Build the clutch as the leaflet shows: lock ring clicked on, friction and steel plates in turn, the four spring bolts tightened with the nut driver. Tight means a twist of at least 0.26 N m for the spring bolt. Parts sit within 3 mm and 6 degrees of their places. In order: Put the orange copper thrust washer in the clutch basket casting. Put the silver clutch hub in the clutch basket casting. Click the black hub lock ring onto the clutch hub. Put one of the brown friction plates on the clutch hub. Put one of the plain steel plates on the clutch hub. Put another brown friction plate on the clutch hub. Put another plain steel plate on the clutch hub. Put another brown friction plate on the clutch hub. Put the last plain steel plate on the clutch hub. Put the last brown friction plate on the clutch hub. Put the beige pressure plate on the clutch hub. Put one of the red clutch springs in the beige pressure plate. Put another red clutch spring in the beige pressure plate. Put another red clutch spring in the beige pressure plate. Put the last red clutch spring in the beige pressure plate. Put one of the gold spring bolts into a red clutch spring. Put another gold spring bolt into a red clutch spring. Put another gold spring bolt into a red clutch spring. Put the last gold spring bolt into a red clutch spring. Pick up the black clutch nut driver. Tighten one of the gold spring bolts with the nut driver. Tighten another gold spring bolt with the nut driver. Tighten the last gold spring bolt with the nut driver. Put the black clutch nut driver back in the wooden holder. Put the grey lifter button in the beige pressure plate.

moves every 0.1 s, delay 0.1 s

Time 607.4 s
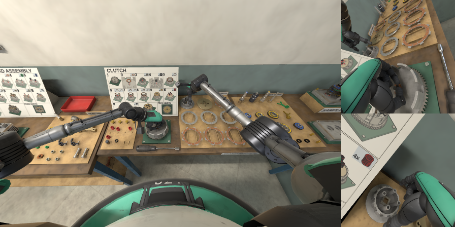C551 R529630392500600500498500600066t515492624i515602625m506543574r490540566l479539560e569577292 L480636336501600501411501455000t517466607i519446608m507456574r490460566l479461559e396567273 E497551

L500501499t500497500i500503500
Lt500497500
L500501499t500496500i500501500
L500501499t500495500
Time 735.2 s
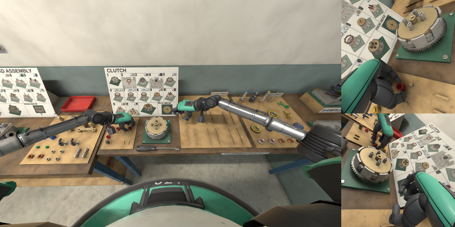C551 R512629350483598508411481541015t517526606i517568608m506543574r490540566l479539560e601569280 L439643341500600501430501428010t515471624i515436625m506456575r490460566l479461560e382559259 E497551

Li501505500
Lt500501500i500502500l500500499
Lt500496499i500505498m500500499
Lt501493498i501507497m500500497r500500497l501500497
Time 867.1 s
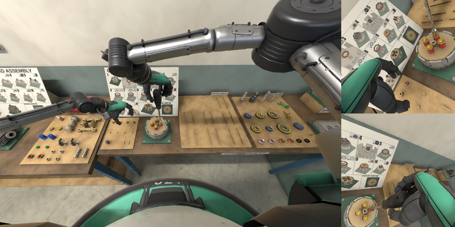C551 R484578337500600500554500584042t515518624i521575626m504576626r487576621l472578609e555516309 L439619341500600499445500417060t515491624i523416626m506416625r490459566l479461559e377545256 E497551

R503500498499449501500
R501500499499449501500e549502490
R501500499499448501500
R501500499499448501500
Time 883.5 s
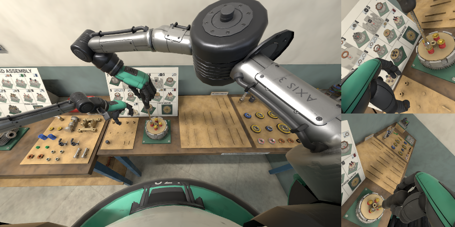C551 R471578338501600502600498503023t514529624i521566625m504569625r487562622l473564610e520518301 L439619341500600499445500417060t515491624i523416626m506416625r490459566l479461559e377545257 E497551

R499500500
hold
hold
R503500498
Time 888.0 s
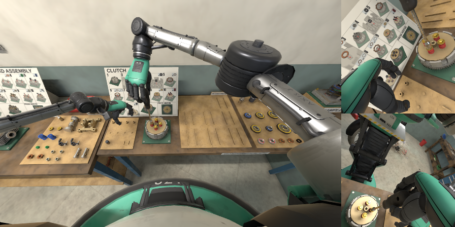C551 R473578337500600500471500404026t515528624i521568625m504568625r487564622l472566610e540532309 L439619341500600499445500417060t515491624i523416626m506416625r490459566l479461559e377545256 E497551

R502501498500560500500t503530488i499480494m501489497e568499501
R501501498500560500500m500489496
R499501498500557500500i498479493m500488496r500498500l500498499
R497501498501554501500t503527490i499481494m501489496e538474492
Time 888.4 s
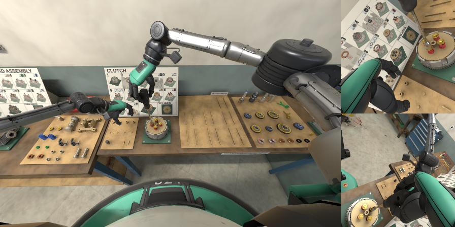C551 R473578337501600500407501463025t515529624i522568625m503568625r487563622l472566610e569530309 L439619341500600499444500417060t515491624i523416626m506416625r490459566l479461559e376545257 E497551

R497501499501549501500t503524491i499482495m501490497
R499501499500543500500t502522493i499484496m501491498e513464492
R500501500500541500500t502521494i499485496
R500501500501541500500t502519494i499486496m501492498e496479497
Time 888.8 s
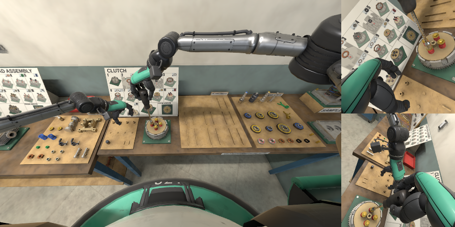C551 R472578336500600500403500523025t515528624i521568626m503568625r487562622l472564609e576520307 L439619341500600500445500417060t515491624i523416626m506416625r490459566l479461559e377545257 E497551

R499502500501541500500t502518495i499488497m501493498e494501502
R499502500500544499500t502516495i499490497m501494498e487510506
R499501501500551499500t502515496
R499501501501557499500
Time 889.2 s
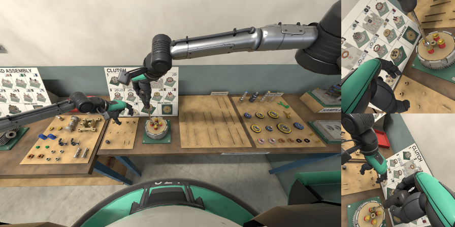C551 R472578336500600499434500575026t515527624i521568625m504568625r487562622l472564609e573516307 L439618341500600499445500417060t515491624i523416626m506416625r490459566l479461559e376545257 E497551

R499501502501560499500t502519495i499488497e449494505
R499501501501561499500t502522494i499487497m500493498
R500500501501561498500t503523493
R500500501500561498500i499486496
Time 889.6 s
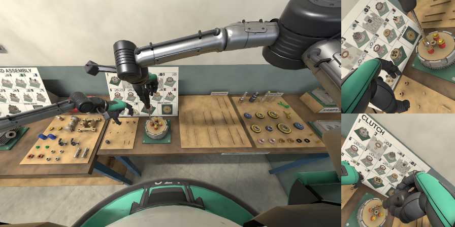C551 R471578337498600500513500599026t515527624i521567625m504567625r487561622l472564609e554515309 L439618341500600499445500417060t515491624i523416626m506416625r490459566l479461559e377545257 E497551

R500500500500561499500t502520494i499486496e450524495
R500500499500560499500t502518494i499487496e451517491
R501500499499560499500t502517495i499488496e453498485
R501499499499555499500t502516496i499489497m501494498e457484481
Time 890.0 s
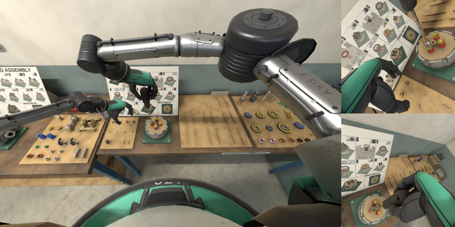C551 R471577337499600501585501553025t515527624i521568626m503568625r487561622l472564609e533522307 L439618340500600499445499417060t515491624i523416626m506416625r490459566l479461559e377545256 E497551

R500499500500534500500t502517495
R500498500500512500500t502518495i499488497m501494498
hold
hold
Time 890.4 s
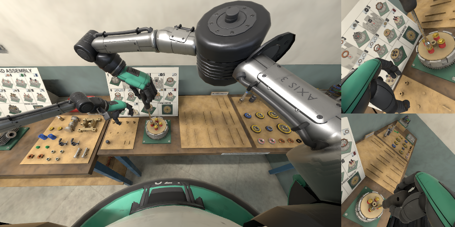C551 R472578337500600500600500503026t515527624i521567625m504567625r487561622l472564609e522519302 L439619341500600499445500417060t515491624i523416626m506416625r490459566l479461559e377545257 E497551

R500499499
hold
hold
R500499499
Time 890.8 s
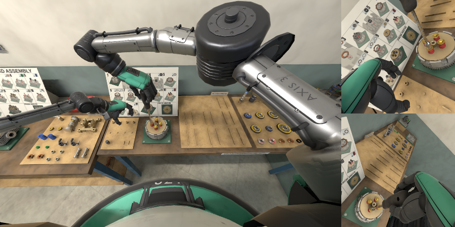C551 R472578337500600500600500503026t515527624i521567625m504567625r487561622l472564609e522519302 L439619341500600499445500417060t515491624i523416626m506416625r490459566l479461559e377545257 E497551

hold
hold
R501499500
R502499500
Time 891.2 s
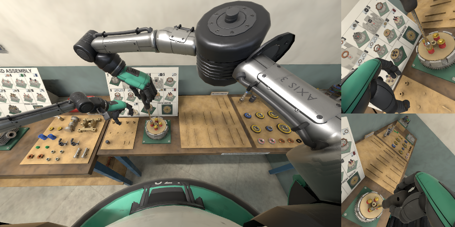C551 R472578337500600500600500504026t515527624i521567625m504567625r487561622l472564609e522519302 L439619341500600499445500417060t515491624i523416626m506416625r490459566l479461559e377545256 E497551

R502499500t501513497i499492498m500495498
R502499500t500505499i500497499m500498499
Rt500499500i500501500m500501500r500501500
Rt500499500i500501500m500501500r500502500l500502500
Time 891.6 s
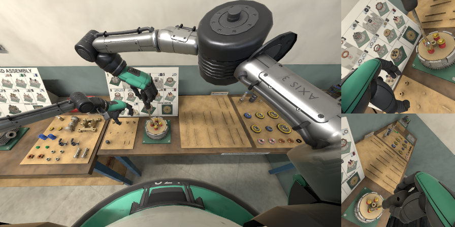C551 R472578337500600500600500504027t515526624i521568626m503568626r487561622l472564609e523519302 L439619341500600499445500417060t515491624i523416626m506416625r490459566l479461559e377545257 E497551

Rt500498500i500502500m500502500r500503500l500503500
Rt500498500i500502500m500502500r500503500l500504500
Rt500496500i500504500m500504500r500504500l500504500
Ri500503500l500503500
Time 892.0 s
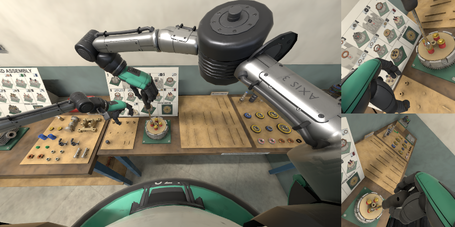C551 R472578337500600500600500503032t515524624i521571626m503570626r487565622l472567609e523519302 L439619341500600499445500417060t515491624i523416626m506416625r490459566l479461559e377545257 E497551

Rt500498500i500501500m500501500r500507500l500506500
hold
R500500500500496500500t500498500i500501500m501501500r500507500l500506500
R500501499500476500500t500495500i500505500m501505500r500507500l500507500e517500507
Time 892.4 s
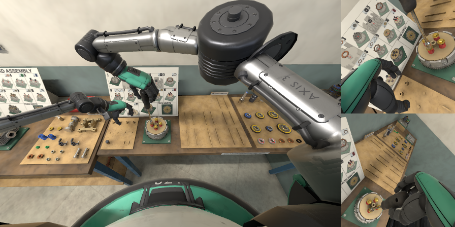C551 R472578337500600500600500506037t515521624i521573626m504572626r487572622l472574609e523519303 L439619341500600499445500417060t515491624i523416626m506416625r490459566l479461559e377545257 E497551

R500501499500454500500e533501513
R500500499499442500500e543504515
R500499500499440500500
R500499499500440501500e547485507
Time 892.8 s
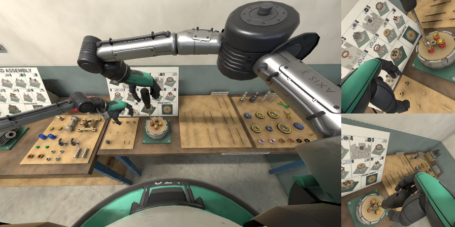C551 R472578337500600499576500566046t515517624i521577626m504577626r487577622l472579609e534519307 L439618341500600499445500417060t515491624i523416626m506416625r490459566l479461559e377545257 E497551

R500500498499440501500e551491505
R499501498499440500500
R499501498499440500500e554502499
R500501498499440501500
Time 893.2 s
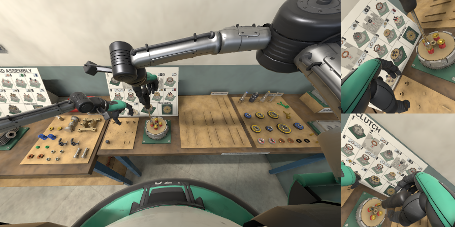C551 R472578337501600500497500600046t515516624i521578626m504577626r487578622l472579609e555517309 L439619341500600500445500417060t515491624i523416626m506416625r490459566l479461559e377545257 E497551

R501500499499441501500
R501500499499447501500e535511494
R500500499499452501500
R500500500498455501500
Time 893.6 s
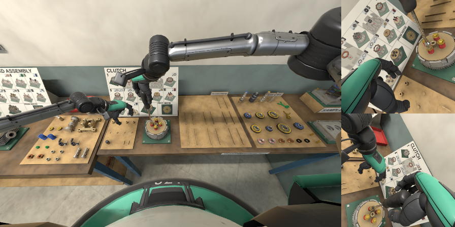C551 R472578336501600501425500566046t515516624i521578626m504577626r487578622l472579609e573520307 L439619341500600500445500417060t515491624i523416626m506416625r490459566l479461559e376545256 E497551

R500500501498457501500
R501500501498457501500
R501500501498454501500e486535505
R501500501498450501500
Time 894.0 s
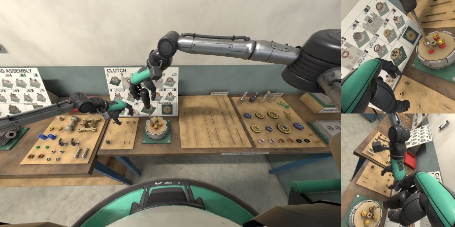C551 R472578336501600501400501498046t515516624i521578626m504577626r487578622l472579609e574531308 L439619341500600500445500417060t515491624i523416626m506416625r490459566l479461559e377545257 E497551

R501501501499446501500
R501499501499442500500
R501499501499440500500t500505500i500495500m500495500r500495500l500495500
R500499500499439500500t501509499i499496499m500497499e432490499
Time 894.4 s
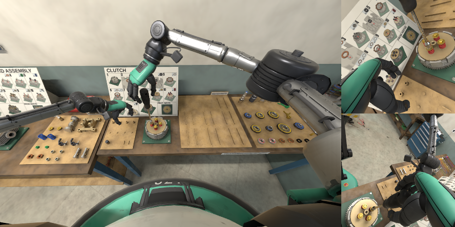C551 R473578337499600500434500425045t515517624i521577626m504576626r487577622l472578609e555537310 L439618341500600499445500417060t515491624i523416626m506416625r490459566l479461559e376545256 E497551

R500498500499448499500t500502500i500498500r500499500l500498500e438480494
R500498500500471499500t500505500i500495500m500495500r500496500l500495500
R500498500r500495500l500494500
Ri500495500
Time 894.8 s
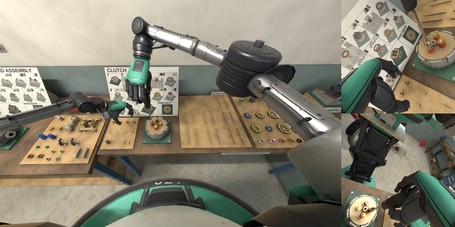C551 R473578337499600500476500403035t515522624i521572626m504572625r487573622l472573609e540532309 L439618341500600499445500417060t515491624i523416626m506416625r490459566l479461559e377545257 E497551

Rt500504500i500494500m500495500r500495500l500496500
Rt500501500i500497500m500498500r500495500l500497500
Rt501514496i500493498m500496498r500495500l500497500
Rt503528491i499488496m500494497
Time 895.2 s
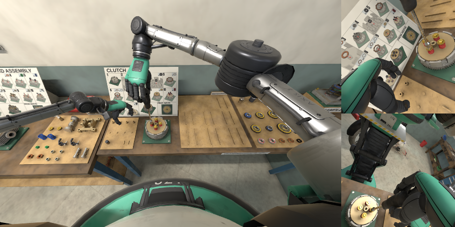C551 R473577337500600500476500403029t515524625i521567626m504568626r487566622l472568609e538532309 L439618341500600499445500417060t515491624i523416626m506416625r490459566l479461559e376545256 E497551

R500500500500509500500t504535486i499483494m500491496
R501501499500532500500m500490496e540501506
R501501499500551500500t503532487i499480494m500487496r500498500l500498500
R502501498500560500500i499480493e567499501
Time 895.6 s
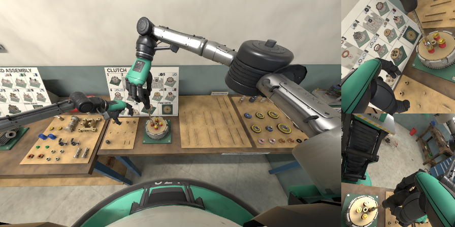C551 R473578337500600500448501415025t516529623i521568625m504569625r487563622l472566609e546533310 L439619341500600500445500417060t515491624i523416626m506416625r490459566l479461559e377545256 E497551

R500501498500560500500t503529488i499481494
R499501498501557500500t502526490i499483494m501488496e549486493
R497501498501554501500t502523492i499485496m501490497
R498502498500549501500t502521493i498487496e524471492
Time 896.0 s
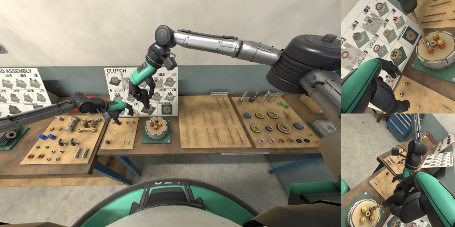C551 R472577336501600500400501492024t515529624i522567625m503569625r487562622l472564609e573527308 L439619341500600499444500417060t515491624i523416626m506416625r490459566l479461559e376545257 E497551

R499501499500544501500t502519494i498488497m501491498
R500501500501542500500t501518495
R500502500501542500500t501517495i499488497e496483498
R499502500501542499500i500489497m501492498e491507504
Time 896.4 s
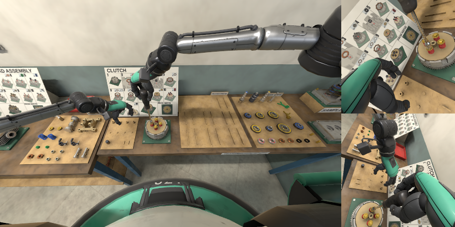C551 R472577336500600500415500552025t515527624i521567625m503568625r487562622l472564609e575516306 L439618341500600500445500417060t515491624i523416626m506416625r490459566l479461559e376545257 E497551

R499502501500544499500t501517495i500490497e484514507
R499502502500551499500t501518494
R499502502501558499500t501519494i499489497
R499501501501561499500t502521493m501492497e448496506
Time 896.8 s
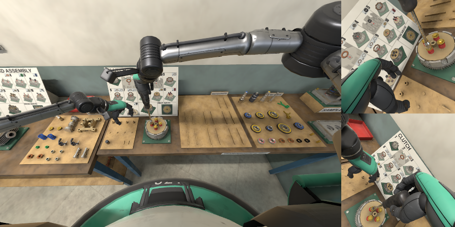C551 R471577336499600499461501592025t515527624i522566625m504568625r487562622l472564609e569518308 L439618341500600499445500417060t515491624i523416626m506416625r490459566l479461559e376545257 E497551

R499501501501561499500t502525492i499487496m501491497e443495502
R500500501501560498500t503525491i499486496m501490497e442497498
R500500501501560498500t503526491
R501500501500561499500t503525492
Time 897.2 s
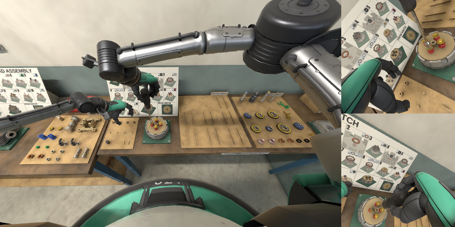C551 R471578337499600500546500589025t515528624i522567625m504569626r487562622l472564609e548517309 L439619341500600499445500417060t515491624i523416626m506416625r490459566l479461559e377545257 E497551

R501500500500561499500t502523492e453514490
R501500500499560499500t502522493i498487496m501490497e452495484
R501499500500553499500t502520494i498488497m501491497e459487482
R500499500501531500500t502518495i499489497
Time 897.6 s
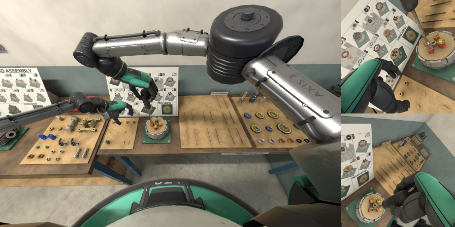C551 R472578337500600500598500521025t515528624i521567625m504569626r487562622l472564609e528520305 L439619341500600499445500417060t515491624i523416626m506416625r490459566l479461559e377545257 E497551

R500499500500510500500t502517495i499489497
Rt502517495i499490497m501492497
hold
hold
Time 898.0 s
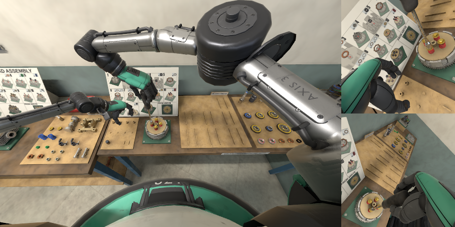C551 R472578337500600500600500503026t515528624i521567625m504569626r487562622l472564609e522519302 L439619341500600499445500417060t515491624i523416626m506416625r490459566l479461559e377545256 E497551

Rt502519494i499489497m500491497
R500499500t502520494
R501500500i499488497
hold
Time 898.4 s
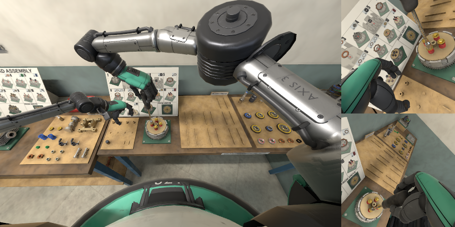C551 R472578337500600500600500504025t515528624i521567625m504569626r487562622l472564609e522519302 L439619341500600499445500417060t515491624i523416626m506416625r490459566l479461559e377545257 E497551

hold
hold
R499499501t502518494i499489496
R498499502t502514496i499492498m501493498
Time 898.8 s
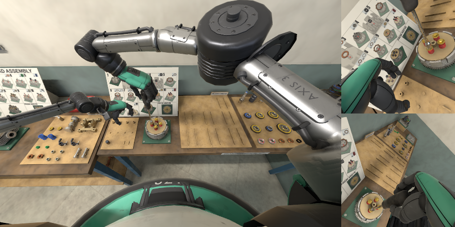C551 R472578337500600500600500504025t515528624i521567626m504569626r487562622l472564609e522519302 L439619341500600499445500417060t515491624i523416626m506416625r490459566l479461559e377545257 E497551

Rt500505499i500497499m500498499
Rt500499500i500501500m500501500r500501500l500501500
Rt500499500i500501500m500502500r500502500l500502500
Rt500499500i500502500m500502500r500503500l500503500
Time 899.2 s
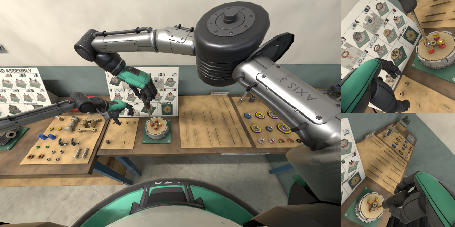C551 R472578338500600500600500504028t515526624i522568625m503570626r487562622l472565609e521519302 L439619341500600499445500417060t515491624i523416626m506416625r490459566l479461559e377545257 E497551

Rt500498500i500502500m500502500r500503500l500503500
Rt500497500i500504500m500504500r500504500l500504500
Rm500503500
Rt500497500m500501500r500506500l500506500
